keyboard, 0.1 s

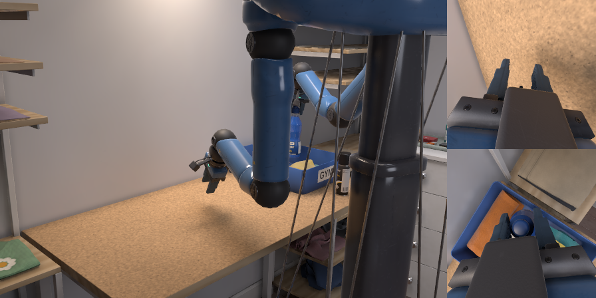R 318 351 1981, 2 82 58, 100 0 -3, 39. L -45 531 1515, -23 83 51, 33 56 -76, 39. Base. Camera 615, 0 26 97, 100 -1 0

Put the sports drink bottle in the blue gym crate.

R> f8 w1 x9
